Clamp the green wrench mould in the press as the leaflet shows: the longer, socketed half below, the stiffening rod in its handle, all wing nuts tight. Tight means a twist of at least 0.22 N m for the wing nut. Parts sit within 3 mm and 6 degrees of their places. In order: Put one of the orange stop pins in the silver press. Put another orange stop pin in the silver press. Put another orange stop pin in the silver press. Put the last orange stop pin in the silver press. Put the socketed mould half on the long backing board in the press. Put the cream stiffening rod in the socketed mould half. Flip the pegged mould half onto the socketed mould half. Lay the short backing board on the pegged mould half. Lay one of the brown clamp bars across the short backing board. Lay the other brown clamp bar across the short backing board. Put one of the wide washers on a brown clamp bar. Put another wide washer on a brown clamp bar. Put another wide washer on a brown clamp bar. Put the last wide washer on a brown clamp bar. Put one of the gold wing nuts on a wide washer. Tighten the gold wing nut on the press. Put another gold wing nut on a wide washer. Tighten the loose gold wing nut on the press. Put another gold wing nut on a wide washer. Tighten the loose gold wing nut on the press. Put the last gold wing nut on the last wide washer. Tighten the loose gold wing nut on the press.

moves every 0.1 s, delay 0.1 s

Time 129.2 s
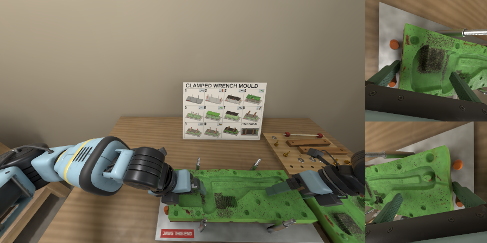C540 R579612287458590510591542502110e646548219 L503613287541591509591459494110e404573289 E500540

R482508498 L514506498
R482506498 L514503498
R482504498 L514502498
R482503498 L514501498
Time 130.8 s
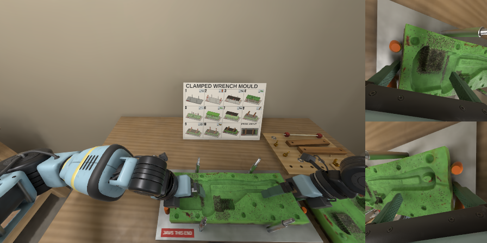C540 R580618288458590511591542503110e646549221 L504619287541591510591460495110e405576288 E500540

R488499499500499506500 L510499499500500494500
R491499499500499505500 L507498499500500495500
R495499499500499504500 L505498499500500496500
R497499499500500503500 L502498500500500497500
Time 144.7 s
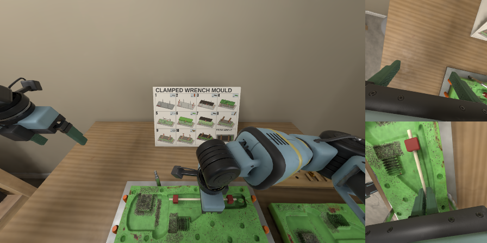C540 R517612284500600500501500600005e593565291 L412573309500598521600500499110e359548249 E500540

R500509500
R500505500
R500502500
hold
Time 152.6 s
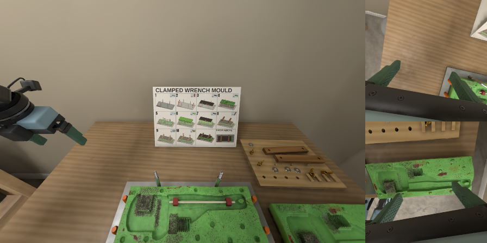C540 R629589266500600500599500511110e642544191 L412573309500598521600500499110e359548249 E500540

R518519483500507499500
R510511490500504500500
R505505496
hold
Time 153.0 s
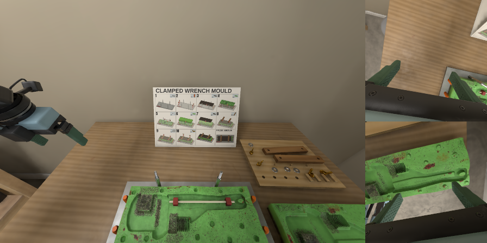C540 R638599258500600500600500499110e638545181 L412573309500598521600500499110e359548249 E500540

hold
hold
hold
R502505499
R505513499
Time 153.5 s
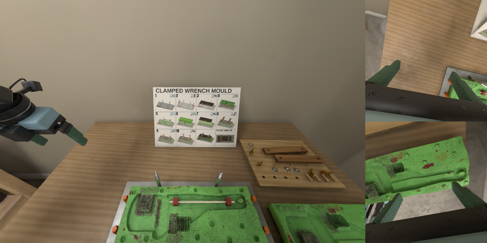C540 R639599258500600500600500499110e638545181 L412573309500598521600500499110e359548249 E500540

R510525498500501500500
R513533498e500502500
R511532498e501503502
R508526499e501502502
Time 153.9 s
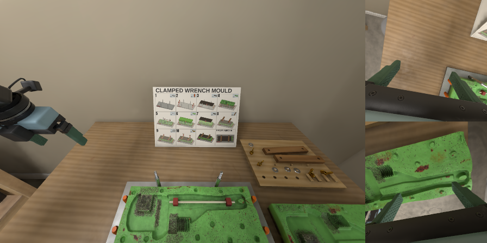C540 R643610257500600500600500498110e638544181 L412573309500598521600500499110e359548248 E500540

R504521499e502500505
R502519500e502502504
R503514504
R505510507
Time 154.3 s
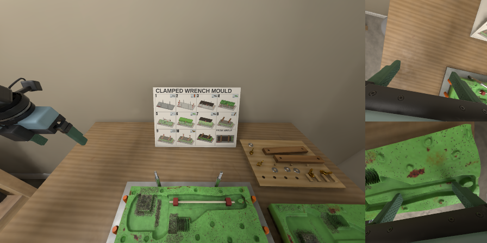C540 R645620257500600500600500498110e639545182 L412573309500598521600500499110e359548249 E500540

R509504512
R513504518500500500500
R515504521
R516504523
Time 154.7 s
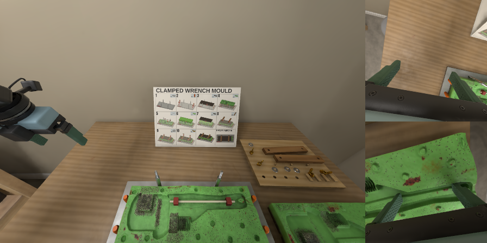C540 R649621262500600499600500498110e642546188 L412573309501598521600500499110e360548249 E500540

R514504519
R511504514
R507504509
R504504505
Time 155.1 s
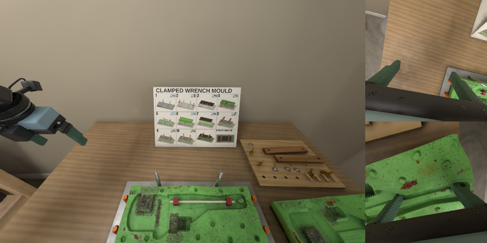C540 R654621269500600500600500498110e644546195 L412573309501598521600500499110e360548249 E500540

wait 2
R500499500
R499494498
R498489498
R498486498e499502496
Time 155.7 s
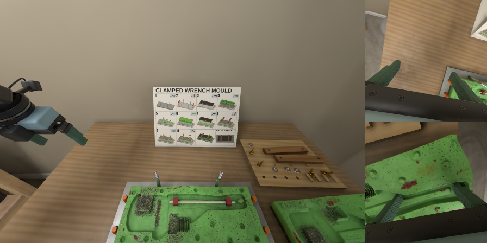C540 R653620268500600500600500498110e643546194 L412573309500598521600500499110e359548248 E500540

R499490499e499503496
hold
hold
hold
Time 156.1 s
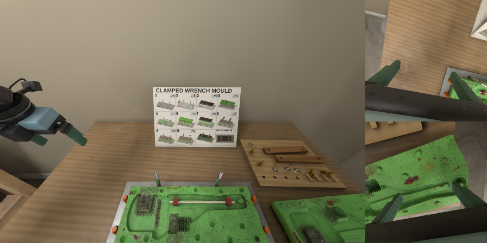C540 R653616268500600500600500498110e643547193 L412573309500598521600500499110e359548249 E500540

L500499500
R500494500e501478503 L500493500e501499501
R500485501501500500500e501456506 L500483500501500500500e503497502
R500478501e501448507 L499476500e504491502
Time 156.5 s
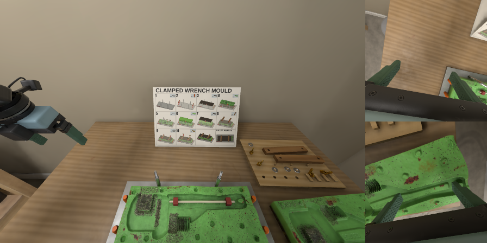C540 R653616268500600500600500498110e643544194 L412573310500598521600500499110e360549250 E500540

R500475500e500452507 L499475499e505489503
R500476500e500457506 L500476500e506490503
R500482499e501464506 L501483500e507492501
R500491498499501500500e501473508 L500492501e506496499
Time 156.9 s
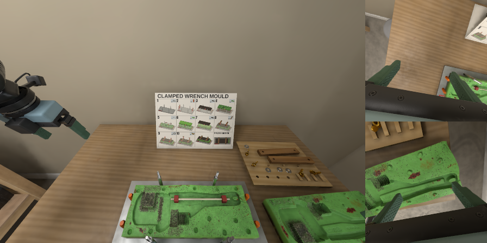C540 R653615274500600501600500498110e643534202 L412572315501598522600500499110e362555257 E500540

R500501498e500484508 L500502501499500500500e504503501
R499504498499500500500 L500505500e503506503
Le501503502
R501497500
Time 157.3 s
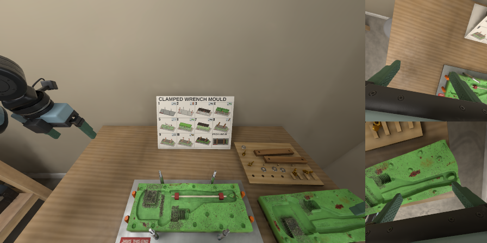C540 R653620277500600500600500497110e643532209 L412577319501598520600500499110e364561260 E500540

hold
R498500499
R493502495
R485504489
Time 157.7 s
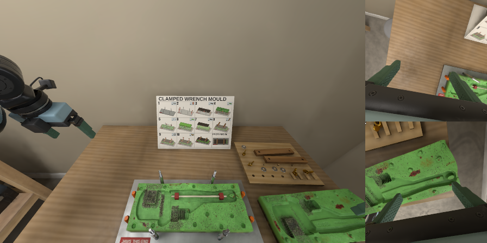C540 R653619277500600500600500497110e643531208 L412576319501598521600500499110e364561260 E500540

R474507481
R465510475
R462511473
R461511472500499501500
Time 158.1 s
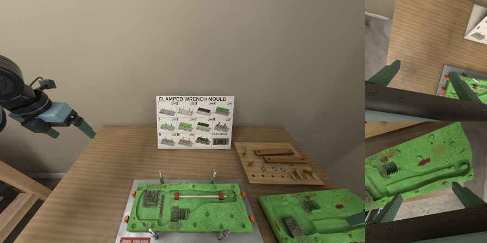C540 R642622270501600500600499497110e641527205 L412576319501598521600500499110e364561260 E500540

R461511471
R464514474
R472519480
R482525487
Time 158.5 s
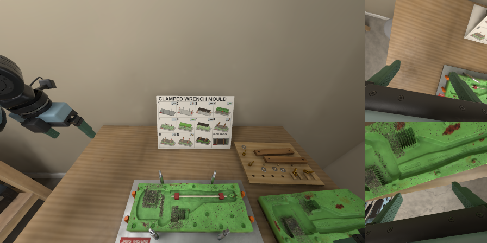C540 R626628258501600500600499498110e639522202 L412576319501598521600500499110e364561260 E500540

R491529494
R497528499
R499522504
R500515508
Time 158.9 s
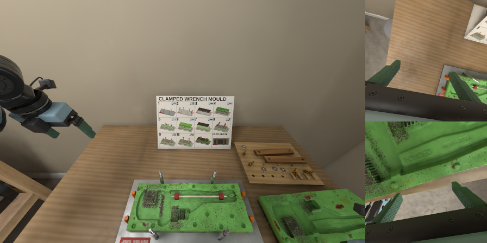C540 R620641255500600500600500498110e643530209 L412576319501598521600500499110e364561260 E500540

R501507511
R501501513
R501499516
R501500516
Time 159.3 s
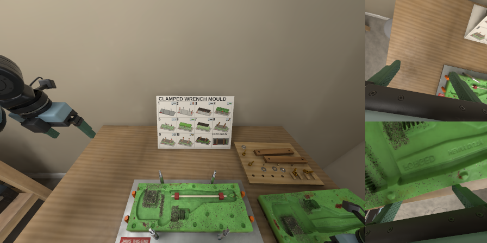C540 R620644258500600499600500499110e644534211 L412576319501598521600500499110e364561260 E500540

R501500515
R501500513
hold
hold
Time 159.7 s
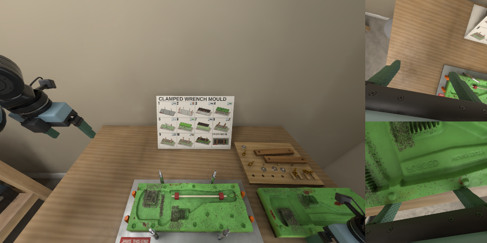C540 R620644263500600499600500499110e645536213 L412576319501598521600500499110e364561260 E500540

hold
R501497499 L507501498499501500500e500496501
R501492496e498493491 L516503495498502499500e500492502
R501483495e497488486 L530505490498503497500e502490505
